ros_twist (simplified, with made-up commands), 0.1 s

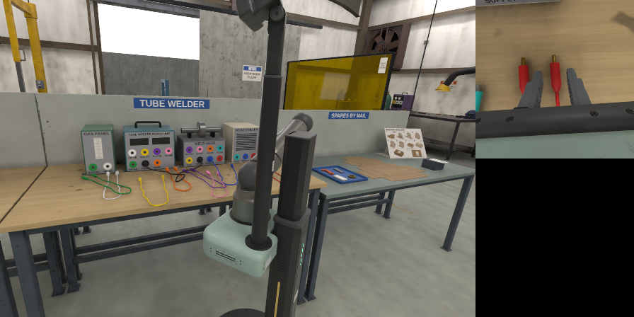R 267 -671 39, 47 -32 -82, -57 -82 0, 32. Base. Camera -348 832 530, 46 -84 -28, -87 -49 5

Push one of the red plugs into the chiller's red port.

twist: {linear: {x: 0.010, y: -0.008, z: -0.061}, angular: {x: 0.00, y: 0.00, z: 0.00}}
gripper: {position: 0.032}
cmd_vel: {linear: {x: 0.000, y: 0.000}, angular: {z: 0.00}}
